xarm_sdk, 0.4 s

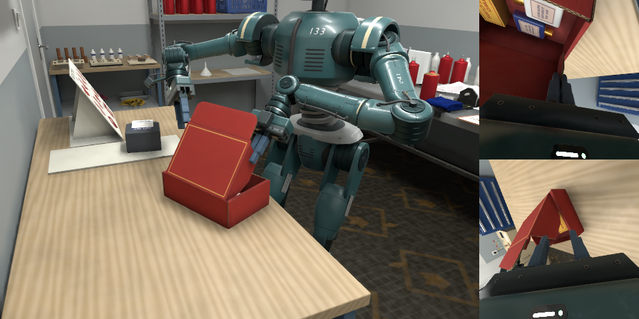R 448 -165 180, 31 52 -80, -25 -76 -60, 40. L 467 114 153, 73 2 -69, -8 100 -6, 2. Base. Camera 1114 659 517, -68 -61 -40, -67 74 1
right.set_servo_cartesian([448.4, -165.0, 180.0, -143.2, -6.2, -22.6])
right.set_gripper_position(312)
left.set_servo_cartesian([466.7, 114.4, 152.8, -175.3, 46.4, -171.9])
left.set_gripper_position(17)
base.move(0.0, 0.0, 0.0)

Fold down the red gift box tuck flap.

right.set_servo_cartesian([454.1, -158.8, 201.5, -119.2, 32.5, -18.9])
left.set_servo_cartesian([466.8, 114.5, 151.6, -174.9, 46.1, -171.7])
left.set_gripper_position(0)
